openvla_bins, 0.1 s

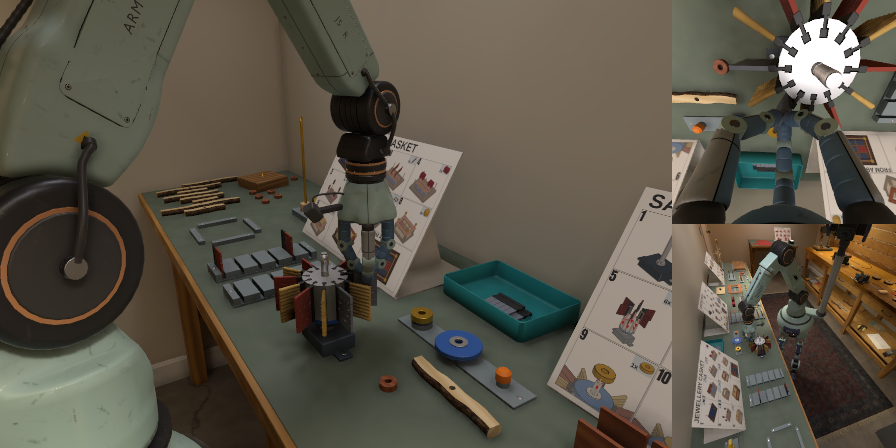R 49 74 755, 3 94 34, 1 -34 94, 0, tips 0 -11 146, 5 4 146, -5 3 145. Base. Camera 455, -3 -94 -34

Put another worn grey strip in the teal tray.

128 116 124 128 128 128 32 128 128 128 128 128 128 128 128 128 128 128 128
